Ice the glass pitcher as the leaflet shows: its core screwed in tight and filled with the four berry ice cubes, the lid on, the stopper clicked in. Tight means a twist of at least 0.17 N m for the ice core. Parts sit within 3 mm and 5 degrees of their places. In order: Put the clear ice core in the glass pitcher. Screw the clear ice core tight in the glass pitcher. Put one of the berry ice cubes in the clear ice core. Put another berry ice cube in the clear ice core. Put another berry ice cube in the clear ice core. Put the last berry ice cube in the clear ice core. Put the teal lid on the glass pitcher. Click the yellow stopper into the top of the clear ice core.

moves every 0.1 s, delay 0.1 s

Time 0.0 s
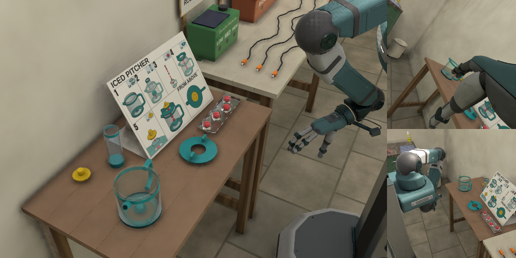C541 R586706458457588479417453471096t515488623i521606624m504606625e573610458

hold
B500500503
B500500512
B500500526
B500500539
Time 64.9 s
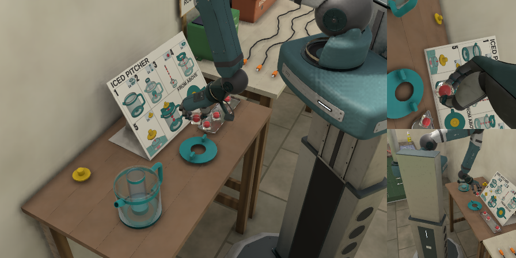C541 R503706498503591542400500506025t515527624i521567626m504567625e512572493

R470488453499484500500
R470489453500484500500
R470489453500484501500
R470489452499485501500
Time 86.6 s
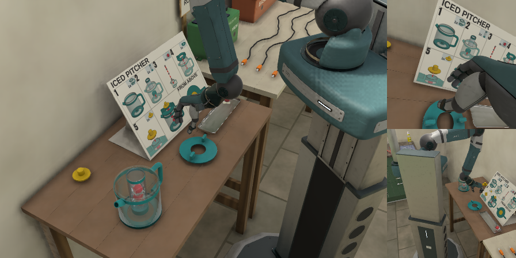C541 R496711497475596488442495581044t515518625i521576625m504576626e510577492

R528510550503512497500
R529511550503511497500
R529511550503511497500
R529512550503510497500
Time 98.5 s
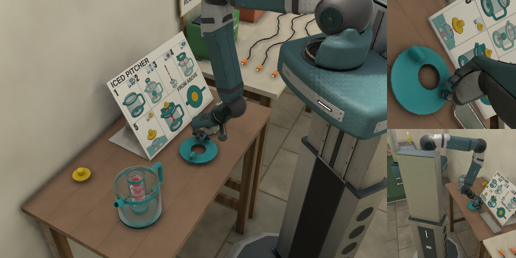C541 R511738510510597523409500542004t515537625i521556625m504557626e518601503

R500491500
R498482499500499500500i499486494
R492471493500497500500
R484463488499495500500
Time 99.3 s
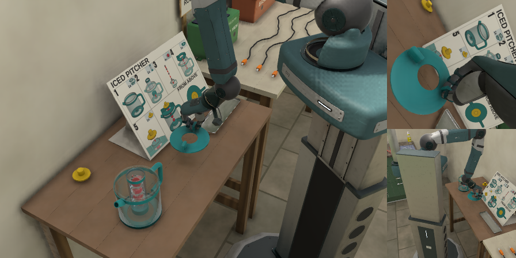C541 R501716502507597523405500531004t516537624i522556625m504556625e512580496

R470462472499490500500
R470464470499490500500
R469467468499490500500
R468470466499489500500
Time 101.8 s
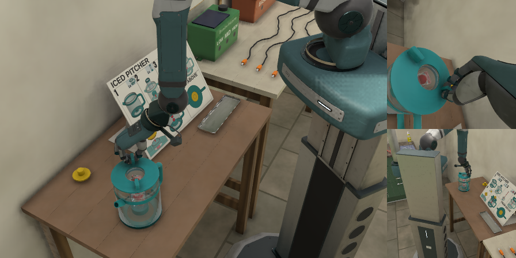C541 R459701446493598520403498475004t516537624i522556625m504556625e500562446

R501514500
R500511499
R500507499
Rt503522491i498486494m501493497
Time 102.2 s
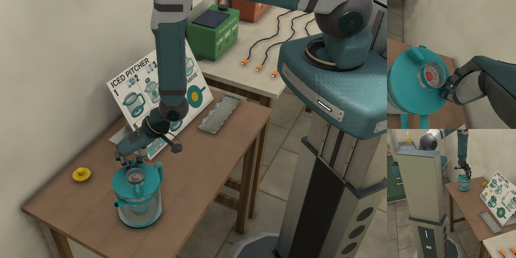C541 R459707446492598520403497475004t515537624i522556625m504556625e498567446

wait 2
R500500500t502511496i499493497m500496498
R500499500t499500500i501500500m499500500
Rt500498500i501502500m500502500
R501499500t500496500i501504500m500504500
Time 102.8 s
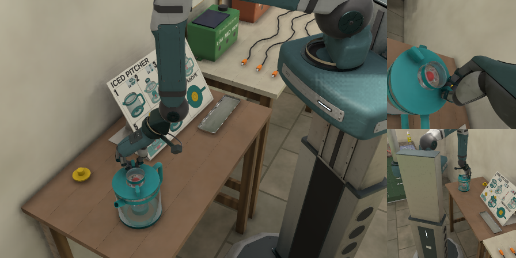C541 R459707446492598520403497475007t515535625i522557626m504557626e498567446

R506499501t500491500i500510500m500510500
R510499503500501500500t500490500i499511500m500510500
R513499505t500493500i499507500
R514500505500501500500
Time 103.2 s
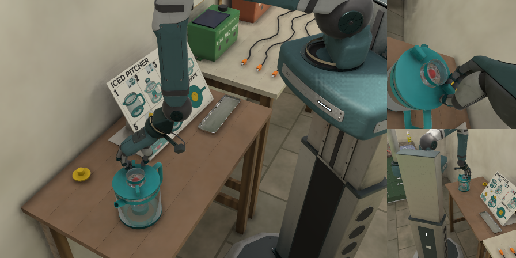C541 R462706447492598520403497476026t515526625i521568625m504567626e498567447

R515500504500501500500
R515500503i500499500
R515500501
R513500500
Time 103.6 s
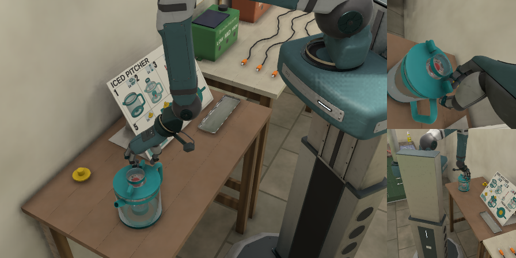C541 R468706448492598520403497477029t515525625i521569626m504569625e498566448

R508500499t500501500i500498500
hold
hold
Ri500499499
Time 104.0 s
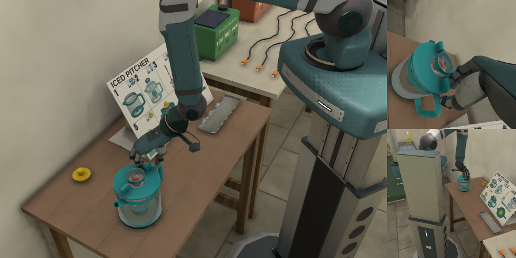C541 R471706448493598520403497477028t515525625i521568626m504569625e498567448

R500498500
R499491501
R497483502500501500500t500496500i500504500m500504500
R488482507497506501500i500505501
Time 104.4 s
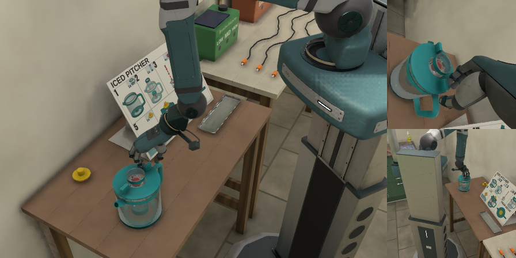C541 R470704448493598520403497477028t515526625i521567625m504569625e499565448

R479486513493512502500
R471495517491515502500
R467502519490516503500
R466508520490516503500
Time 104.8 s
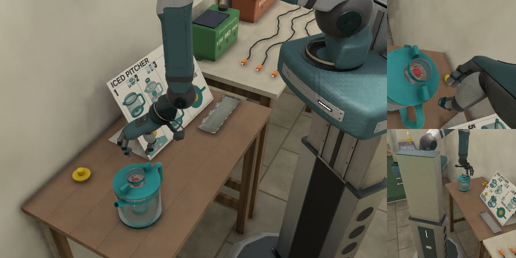C541 R461700453493599511400494494036t515522625i521572626m504573626e501561451

R466511520490516503500
R466515517489516504500
R465518515489516505500
R465522512489515505500
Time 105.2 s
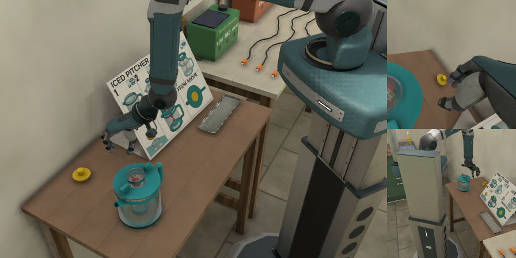C541 R447705460489599498402490518036t515522625i521572626m504573626e499568456

R464525511488515505500
R465526511488515505500
R465525512488514505500
R465524513488514505500
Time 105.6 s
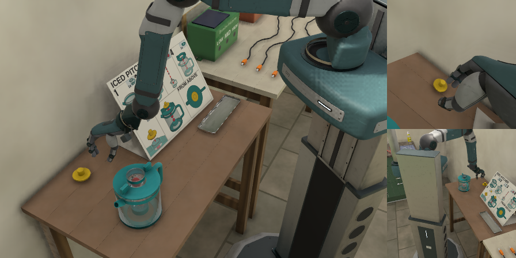C541 R431715464481597484409489541036t515522625i521572626m504573626e496582459

R465524514488514505500
R466525514488514506500
R469524514488513506500
R477521511491511505500
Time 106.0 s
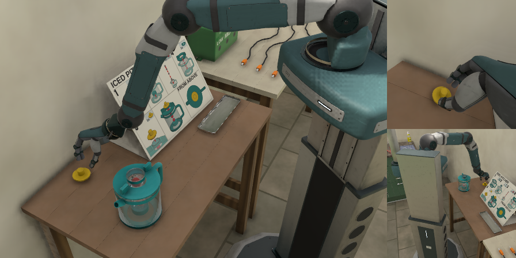C541 R416725468471591472420492559036t515522625i521572626m504573626e497600461

R486516508494507503500
R494509504497504502500
hold
R500500501
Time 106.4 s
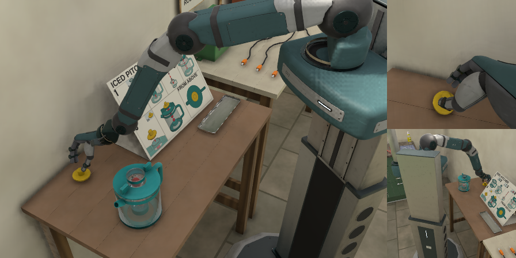C541 R411730470465588468426495567036t515522625i521572626m504573626e499613462

hold
R500501500
R500508500
R500515500t500507500i500493500m500494500
R500518500
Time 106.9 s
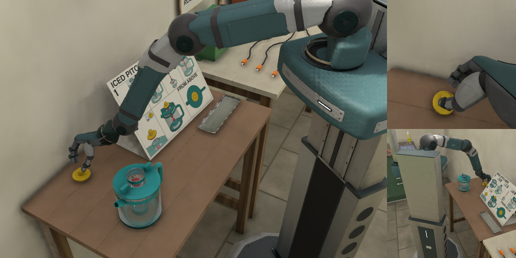C541 R411732471464588468426495567036t515522625i521572626m504573626e499614462

R500516500t500506500i500493500m500494500
R500510501t500505500i500493500m500494500
Rt500505500i500493500m500494500
Rt499500500i500493500m500494500
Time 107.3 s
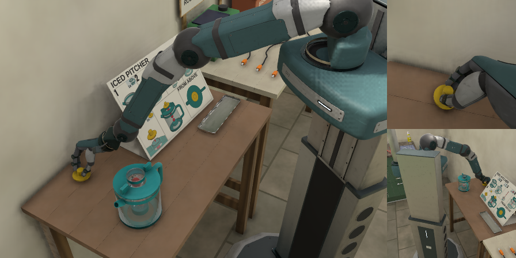C541 R411738471465588468426495567021t515529625i521564626m504565626e502622461

Ri500498499m500494499
Rm500494500
Rt500504499i500496499m500499500
R501499499t501511497i499491498m500499499
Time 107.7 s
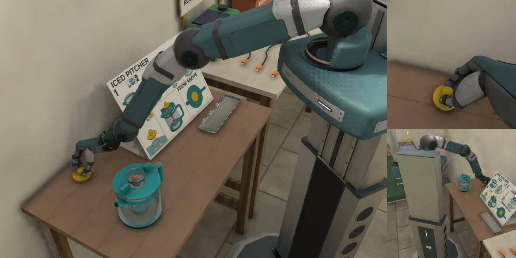C541 R411738471464588468426495567018t515527625i521560626m504559626e502623461

R501493499t501518495i499487497m500497498
R502483498t502522493i499485495m500494497
R509473493500499500500
R518466486m500493497
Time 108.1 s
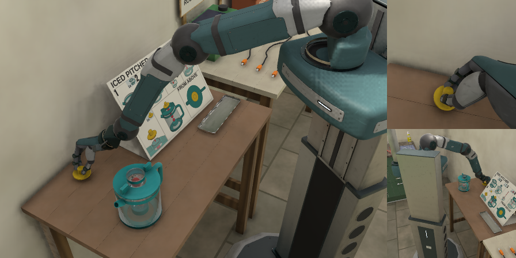C541 R411735471464588468426495567014t514529624i521558626m504559625e500618461

R526463481500498500500
R530462478500497499500
R531462476500497499500
R531463476499497499500
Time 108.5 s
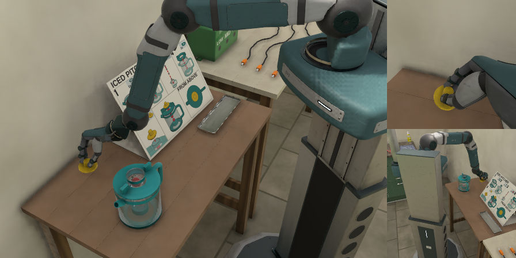C541 R421720464465588467424494565014t515530624i522558626m503559625e496596460

R532464475499497499500
R532464475500496499500
R532465474500496499500
R533467473499496499500
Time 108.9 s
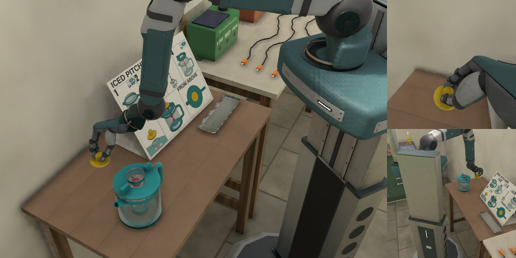C541 R434705455467588465421495562014t515530624i522558626m503559625e497576456

R536472472499495499500
R539479470500494500500
R539490471500494500500
R536499473499495499500
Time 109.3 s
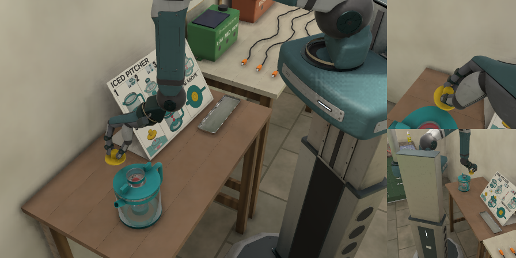C541 R449693445470588463417495556014t515530624i522558626m503559625e500562450

R527504479499496499500
R518506486500497500500
R509505492500498500500
hold
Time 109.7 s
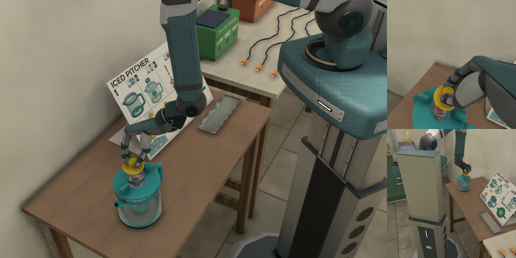C541 R461693437472588461414496551014t515530624i522558626m503559625e500562445

hold
hold
R500504498501499500500
R499509497502498500500
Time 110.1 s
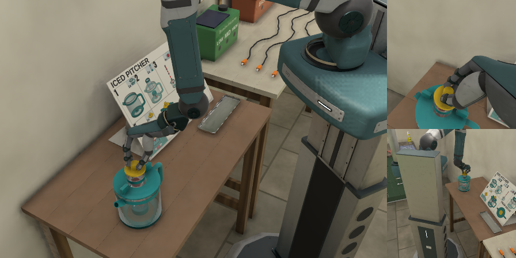C541 R462694436473588461414496551014t515530624i522558626m503559625e500563445

R499512498
R500511499
R500510500
R500509500t504520494
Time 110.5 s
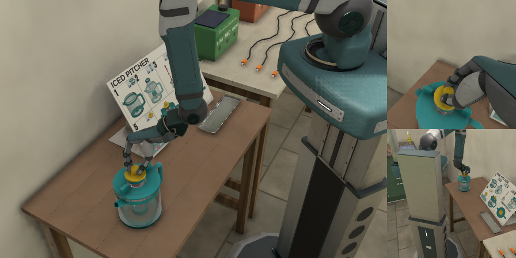C541 R462698435473588462413495549013t515530624i522557626m504559625e498567444

R500509500500500500500
hold
Rt502520494
hold
hold
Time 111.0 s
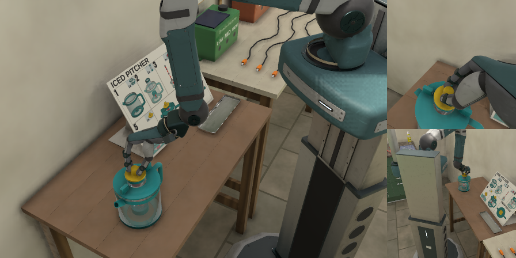C541 R462699435472588462413494549013t515530624i522557626m504559624e498568444

R500505499
R500502499
R500500500
R500498500
R500497500
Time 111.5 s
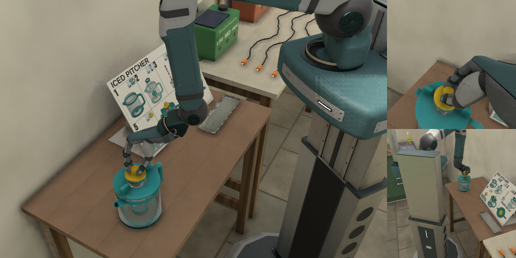C541 R462699435473588462413495549013t515530624i522557626m503559625e498567444

hold
R500498500
hold
Rt502515496i499490496m501495498
R500499500t501505499i500497499m500498499
R500500500t500499500i500501500m500501500
Rt500497500i500503500m500503500
R501499500t500496500i500505500m500505500
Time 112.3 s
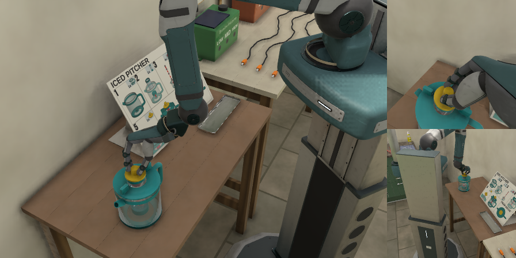C541 R461698435473588462413495549017t514527625i522558626m503560625e498567444

R501492500t501485500i500520499m500517500
R501484500t501489499i499517499m500514500
R506473500500500502500t501494500
R513467500500500503500i499503500
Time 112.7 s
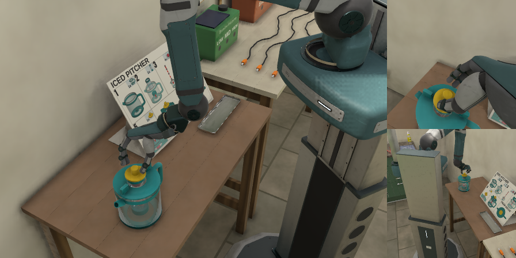C541 R462692435472588462413494549045t515516624i521576625m503576625e500561444

R522468500500500506500t500501500
R528474500500500508500t500501500i500499500
R526482499500500507500
R518489499500500505500
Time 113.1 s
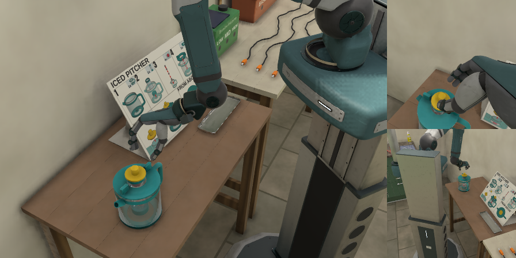C541 R471681436465586462414487549045t515517624i521577625m504576625e503555444

R509495499500500503500
hold
Rm501500500
hold
